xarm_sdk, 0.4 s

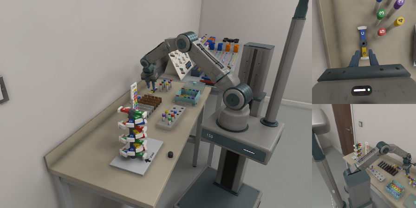R -66 -642 855, -33 -9 -94, -27 96 0, 28. Base. Camera 1112 292 1491, -71 -54 -46, -61 79 2
arm.set_servo_cartesian([-66.1, -641.6, 854.5, 179.9, -19.9, -164.3])
arm.set_gripper_position(215)
base.move(0.0, 0.0, 0.0)

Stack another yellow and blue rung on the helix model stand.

arm.set_servo_cartesian([-65.4, -641.8, 827.1, 179.9, -19.8, -164.2])
